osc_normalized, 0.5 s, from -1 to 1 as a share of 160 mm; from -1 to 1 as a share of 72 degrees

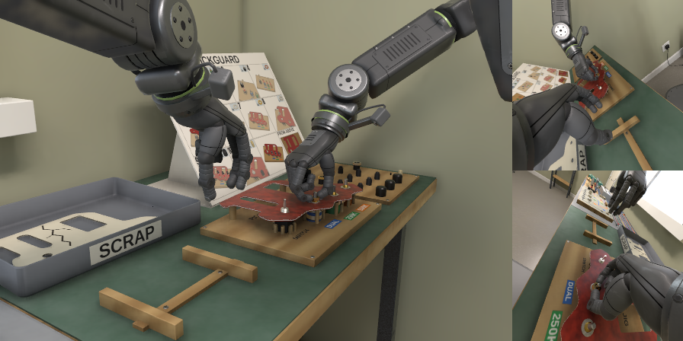R 440 -28 29, -15 2 -99, 6 100 1, 4, tips 14 27 90, 15 50 91, 5 36 60, -8 34 53, -18 33 49. L 383 178 108, 0 0 -100, -38 92 0, 40, tips 13 -13 104, 20 -66 105, 6 -65 105, -8 -34 56, -18 -33 50. Base. Camera -68 461 273, 78 -57 -26, -59 -81 1

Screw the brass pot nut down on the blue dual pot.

[-0.005, 0.007, 0.001, -0.001, -0.007, 0.681, 0.82, -0.001, -0.016, 0.000, -0.003, 0.023, 0.003, 0.000, 0.000, 0.000, 0.000, 0.000, 0.000, 0.000, 0.000, 0.000, 0.000, 0.000, 0.000, 0.000, 0.000, 0.000, 0.02, 0.000, 0.000, 0.000, 0.000, 0.000, 0.000, 0.000, 0.000, 0.000, 0.000, 0.000, 0.000, 0.000, 0.000, 0.000, 0.000, 0.000, 0.000]
